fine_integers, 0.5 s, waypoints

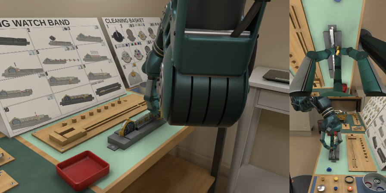R 202 -362 51, 0 -1 -100, -61 79 0, 18, tips 0 -17 153, 15 9 153, -15 8 153. Base. Camera 88 206 295, 25 -90 -35, -96 -28 3
20177,-36156,5098,10133,-29707,68,1771,0,-1735,15265,1482,856,15257,-1472,850,15256,0,0,0

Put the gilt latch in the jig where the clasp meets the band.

17049,-43040,5562,17890,-25811,68,1747,0,-1674,15265,1443,860,15260,-1422,848,15252,2,3,-3
